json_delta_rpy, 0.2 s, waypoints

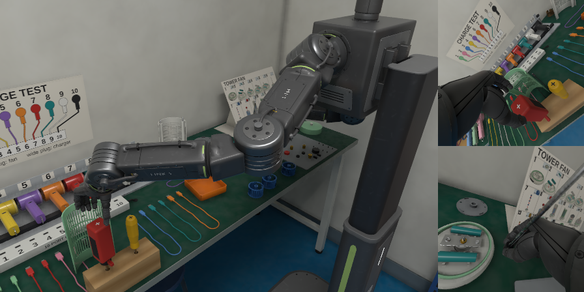R 523 -139 893, 13 23 -96, 90 -44 2, 7, tips 12 29 104, 20 47 106, 5 50 105, -8 36 47, -18 35 43. L 281 707 1052, -1 9 -100, -100 4 1, 61, tips 13 -3 104, 18 -76 105, 4 -76 106, -10 -76 102, -23 -75 92. Base. Camera -360 953 1582, 62 -62 -48, -70 -72 2

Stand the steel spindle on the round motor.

{"right": {"position": {"x": 17.0, "y": 64.6, "z": 7.3}, "rotation": {"roll": 0.0, "pitch": 0.8, "yaw": 17.5}, "grip": 0.00, "thumb": {"thumb_x": 2.4, "thumb_y": 17.8, "thumb_z": -6.8}, "index": {"index_x": -2.1, "index_y": -10.0, "index_z": -4.0}, "middle": {"middle_x": -0.1, "middle_y": -8.0, "middle_z": -3.9}, "ring": {"ring_x": -0.1, "ring_y": 0.1, "ring_z": -0.2}, "little": {"little_x": 0.3, "little_y": 0.0, "little_z": 0.0}}, "left": {"position": {"x": -0.3, "y": -0.3, "z": 0.2}, "thumb": {"thumb_x": 0.5, "thumb_y": 0.1, "thumb_z": 0.1}, "index": {"index_x": 0.5, "index_y": 0.2, "index_z": 0.0}, "middle": {"middle_x": 0.0, "middle_y": -0.8, "middle_z": -0.1}, "ring": {"ring_x": 0.0, "ring_y": -0.2, "ring_z": 0.0}, "little": {"little_x": 0.0, "little_y": -1.8, "little_z": -0.9}}, "base": {"forward": 0.0, "left": 0.1, "turn_left": 0.0}}
